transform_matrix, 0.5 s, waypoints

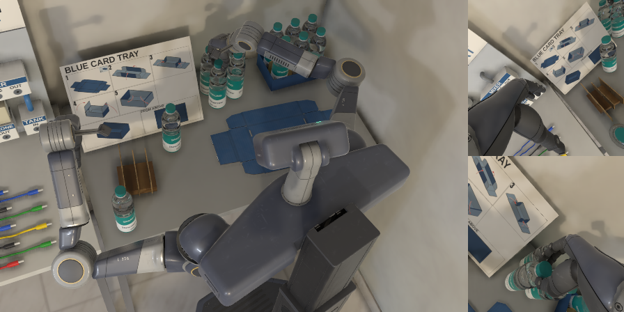R 650 -241 222, -1 0 -100, 100 4 -1, 23, tips 15 24 124, 25 62 126, 6 61 125, -10 43 55, -22 42 51. L 528 309 352, 0 0 -100, -91 42 0, 96, tips 15 12 123, 21 -106 124, 4 -106 125, -13 -107 122, -28 -104 102. Base. Camera -351 547 1635, 41 -37 -84, -59 -81 7
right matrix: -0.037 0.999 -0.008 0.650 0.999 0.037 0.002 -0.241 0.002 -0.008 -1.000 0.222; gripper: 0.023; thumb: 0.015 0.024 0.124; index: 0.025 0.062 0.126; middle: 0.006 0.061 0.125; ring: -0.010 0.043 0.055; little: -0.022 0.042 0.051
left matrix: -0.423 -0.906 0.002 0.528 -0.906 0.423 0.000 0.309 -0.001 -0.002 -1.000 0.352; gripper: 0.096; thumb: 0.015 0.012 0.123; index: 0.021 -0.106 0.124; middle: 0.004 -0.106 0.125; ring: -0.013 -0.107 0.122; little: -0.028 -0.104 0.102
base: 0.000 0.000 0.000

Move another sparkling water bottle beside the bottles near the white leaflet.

right matrix: -0.039 0.999 -0.004 0.651 0.999 0.039 0.000 -0.241 0.000 -0.004 -1.000 0.209; gripper: 0.008; thumb: 0.016 0.042 0.120; index: 0.023 0.052 0.122; middle: 0.006 0.054 0.122; ring: -0.010 0.043 0.056
left matrix: -0.423 -0.906 0.003 0.528 -0.906 0.423 0.001 0.310 -0.002 -0.002 -1.000 0.353
